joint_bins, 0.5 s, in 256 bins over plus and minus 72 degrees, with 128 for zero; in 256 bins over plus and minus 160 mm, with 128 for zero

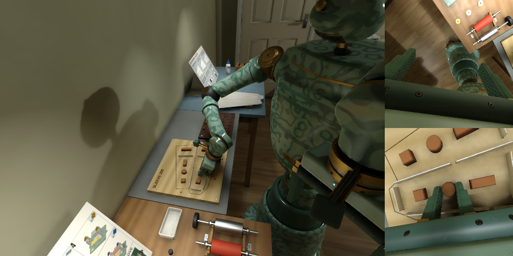R joints 54 41 -85 113 64 -111 150, 421 -219 32, 33 -27 -90, -64 -77 0, 25. L joints 139 50 -113 97 160 -122 85, 450 291 443, 0 0 -100, 0 -100 0, 110. Torso joints 355. Base. Camera 678 357 762, -30 -74 -60, -90 43 -8

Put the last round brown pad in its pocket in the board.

130 130 129 132 132 124 130 78 128 128 128 128 128 128 128 255 128 128 128 128
